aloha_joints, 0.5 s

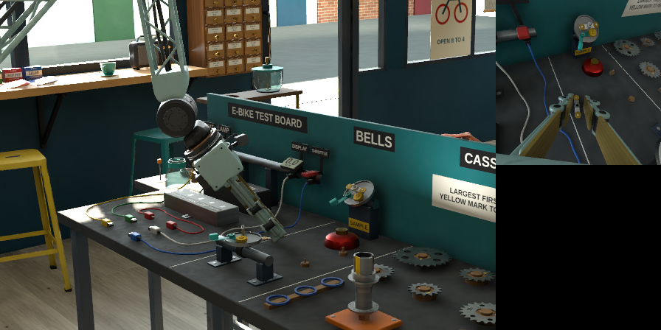R joints 5 41 131 -148 30 -7, 777 -150 37, 52 -31 -80, -51 -86 0, 29. Torso joints 159. Camera -331 -1554 616, 58 78 -23, 80 -60 -3
[0.079, 0.720, 2.278, -2.576, 0.520, -0.128, 0.16, 0.159]

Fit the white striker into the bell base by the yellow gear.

[0.079, 0.720, 2.278, -2.576, 0.521, -0.128, 0.00, 0.159]
